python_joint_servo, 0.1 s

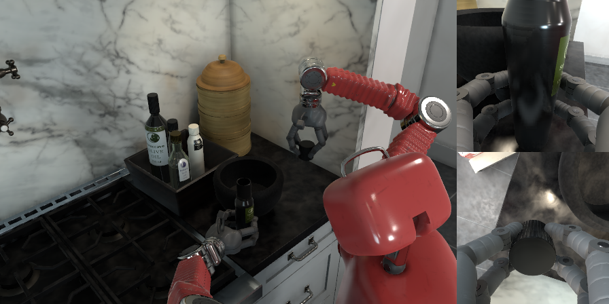R joints 72 134 -39 121 -57 109 -160, 146 -538 214, 0 0 -100, 93 -36 0, 22, tips 20 -17 146, 18 20 146, -18 17 145, -18 -16 146. L joints 111 -14 -120 80 -136 -34 -34, 326 -364 84, -44 -87 -22, -89 45 0, 41, tips 19 29 146, 18 -28 146, -18 -28 145, -18 29 146. Torso joints 363. Camera 283 557 907, 7 -84 -54, -100 -6 -4
right.servo_j([1.265, 2.347, -0.673, 2.106, -0.994, 1.896, -2.786])
right.gripper.move(0.022)
right.move_thumb(0.020, -0.017, 0.146)
right.move_index(0.018, 0.020, 0.146)
right.move_middle(-0.018, 0.017, 0.145)
right.move_ring(-0.018, -0.016, 0.146)
left.servo_j([1.932, -0.251, -2.091, 1.400, -2.367, -0.593, -0.588])
left.gripper.move(0.041)
left.move_thumb(0.019, 0.029, 0.146)
left.move_index(0.018, -0.028, 0.146)
left.move_middle(-0.018, -0.028, 0.145)
left.move_ring(-0.018, 0.029, 0.146)
torso.move(0.363)

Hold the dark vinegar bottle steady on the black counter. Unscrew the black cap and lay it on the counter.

right.servo_j([1.397, 2.405, -0.865, 2.163, -1.101, 1.867, -2.821])
right.gripper.move(0.007)
right.move_thumb(0.016, 0.013, 0.129)
right.move_index(0.023, -0.024, 0.118)
right.move_middle(-0.013, -0.021, 0.122)
right.move_ring(-0.013, 0.023, 0.121)
left.servo_j([1.933, -0.252, -2.091, 1.400, -2.367, -0.592, -0.587])
left.gripper.move(0.027)
left.move_thumb(0.018, -0.003, 0.133)
left.move_index(0.018, 0.015, 0.125)
left.move_middle(-0.018, 0.014, 0.125)
left.move_ring(-0.018, -0.016, 0.124)
